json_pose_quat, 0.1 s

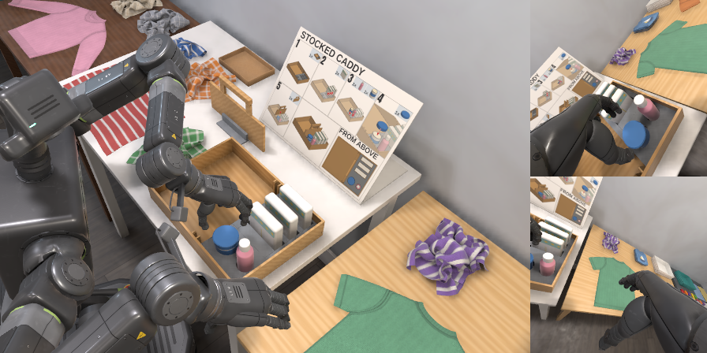R 359 -403 1076, 0 0 -100, 100 0 0, 96, tips 15 -12 123, 21 106 124, 4 106 125, -13 107 122, -28 104 102. L 394 -136 975, 0 0 -100, -99 10 0, 68, tips 15 -5 124, 24 -88 126, 6 -88 126, -10 -40 66, -22 -39 60. Base. Camera 281 -717 1805, 22 62 -76, 94 -33 1
{"right": {"position": [0.359, -0.403, 1.076], "rotation": [0.001, -0.707, -0.707, 0.000], "gripper": 0.096, "thumb": [0.015, -0.012, 0.123], "index": [0.021, 0.106, 0.124], "middle": [0.004, 0.106, 0.125], "ring": [-0.013, 0.107, 0.122], "little": [-0.028, 0.104, 0.102]}, "left": {"position": [0.394, -0.136, 0.975], "rotation": [0.001, -0.671, 0.742, 0.000], "gripper": 0.068, "thumb": [0.015, -0.005, 0.124], "index": [0.024, -0.088, 0.126], "middle": [0.006, -0.088, 0.126], "ring": [-0.010, -0.040, 0.066], "little": [-0.022, -0.039, 0.060]}, "base": [0.000, 0.000, 0.000]}

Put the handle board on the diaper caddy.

{"left": {"position": [0.394, -0.136, 0.984], "little": [-0.021, -0.039, 0.060]}}
